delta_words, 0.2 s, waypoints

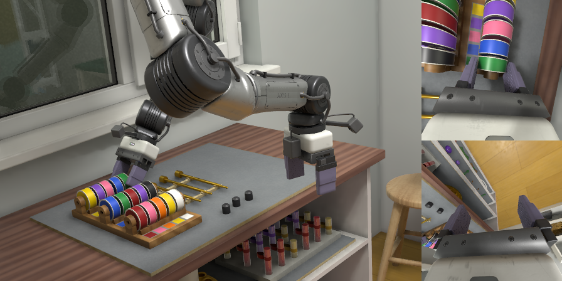R 150 481 1165, 0 100 0, 44 -1 -90, 94. L -267 566 1471, -45 77 -46, -71 0 70, 52. Camera 628, -3 31 95, 100 10 0

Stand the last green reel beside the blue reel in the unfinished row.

R right 0 tipaway 0 L right 0 open 8
